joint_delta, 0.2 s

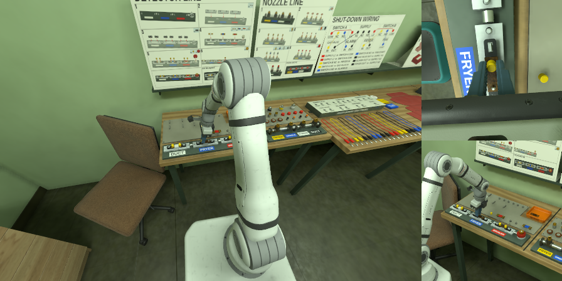R joints -6 30 105 16 45 82, 579 96 36, -1 19 -98, 100 5 0, 13. Torso joints 410. Camera 4 137 627, 69 -11 -72, -15 -99 0

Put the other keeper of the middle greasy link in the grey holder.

R462494492379506624487
